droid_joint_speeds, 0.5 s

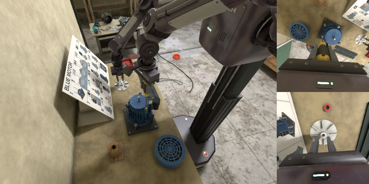R joints 74 36 -122 58 -48 9 30, 535 -337 64, 1 0 -100, -100 1 -1, 26. L joints 130 13 -133 108 -48 27 -161, 453 60 354, 1 0 -100, 31 -95 0, 32. Torso joints 911. Base. Camera 577 473 821, -14 -65 -75, -97 25 -3

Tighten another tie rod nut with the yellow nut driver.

[0.00, 0.00, 0.00, 0.00, 0.00, 0.00, 0.00, 0.76, -0.05, 0.07, 0.12, 0.00, -0.17, -0.03, 0.66, 1.00, 0.000, 0.000, 0.000, 0.000]
